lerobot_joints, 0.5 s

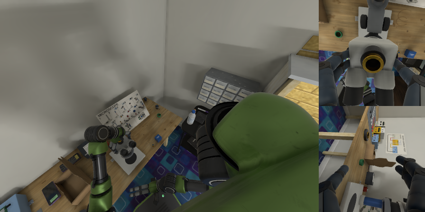R joints -44 -41 109 17 -29 -36, 242 23 869, 43 89 -17, -4 20 98, 102, tips 0 -60 145, 12 59 146, -12 59 147. L joints -28 13 115 28 -98 144, 467 -38 1047, 0 1 -100, 26 -96 -1, 85, tips 0 52 145, 12 -51 146, -12 -51 146. Torso joints 702. Base. Camera 97 -48 1707, 55 -40 -73, -59 -81 0
{"right_j1.pos": -44.3, "right_j2.pos": -41.0, "right_j3.pos": 109.5, "right_j4.pos": 17.2, "right_j5.pos": -29.4, "right_j6.pos": -35.9, "right_grip.pos": 81, "right_thumb_x.pos": 0.0, "right_thumb_y.pos": -60.2, "right_thumb_z.pos": 145.4, "right_index_x.pos": 11.5, "right_index_y.pos": 58.9, "right_index_z.pos": 146.4, "right_middle_x.pos": -11.5, "right_middle_y.pos": 58.9, "right_middle_z.pos": 146.8, "left_j1.pos": -27.5, "left_j2.pos": 13.2, "left_j3.pos": 115.4, "left_j4.pos": 28.2, "left_j5.pos": -98.1, "left_j6.pos": 144.5, "left_grip.pos": 68, "left_thumb_x.pos": 0.0, "left_thumb_y.pos": 51.7, "left_thumb_z.pos": 144.9, "left_index_x.pos": 11.5, "left_index_y.pos": -50.6, "left_index_z.pos": 146.4, "left_middle_x.pos": -11.5, "left_middle_y.pos": -50.5, "left_middle_z.pos": 146.4, "t1.pos": 701.6, "forward.pos": 0.0, "left.pos": 0.0, "turn_left.pos": 0.0}

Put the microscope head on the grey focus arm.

{"right_j1.pos": -44.5, "right_j2.pos": -41.0, "right_j3.pos": 109.4, "right_j4.pos": 17.1, "right_j5.pos": -29.3, "right_j6.pos": -35.7, "right_grip.pos": 81, "right_thumb_x.pos": 0.0, "right_thumb_y.pos": -59.7, "right_thumb_z.pos": 145.3, "right_index_x.pos": 11.5, "right_index_y.pos": 58.6, "right_index_z.pos": 146.2, "right_middle_x.pos": -11.5, "right_middle_y.pos": 58.5, "right_middle_z.pos": 146.7, "left_j1.pos": -27.5, "left_j2.pos": 11.4, "left_j3.pos": 113.0, "left_j4.pos": 28.0, "left_j5.pos": -94.4, "left_j6.pos": 142.5, "left_grip.pos": 56, "left_thumb_x.pos": 0.0, "left_thumb_y.pos": 13.0, "left_thumb_z.pos": 138.1, "left_index_x.pos": 11.5, "left_index_y.pos": -19.1, "left_index_z.pos": 142.4, "left_middle_x.pos": -11.5, "left_middle_y.pos": -20.1, "left_middle_z.pos": 142.5, "t1.pos": 702.0, "forward.pos": 0.0, "left.pos": 0.0, "turn_left.pos": 0.0}
